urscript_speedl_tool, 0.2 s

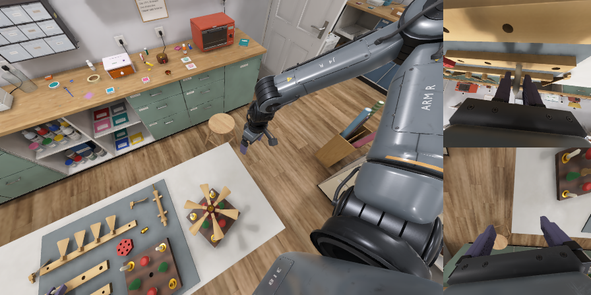R 132 565 351, 0 100 0, -72 0 -69, 94. L -658 802 -195, -18 64 74, -97 0 -23, 27. Base. Camera 863, 0 86 51, 100 0 0

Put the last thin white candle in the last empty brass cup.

speedl(in_tool([0.000, 0.000, 0.000, 0.00, 0.00, 0.00]), a=5) # right
rq_move(0) # right
speedl(in_tool([0.000, 0.000, 0.000, 0.00, 0.00, 0.00]), a=5) # left
rq_move(255) # left
set_base([0.000, 0.000, 0.00])
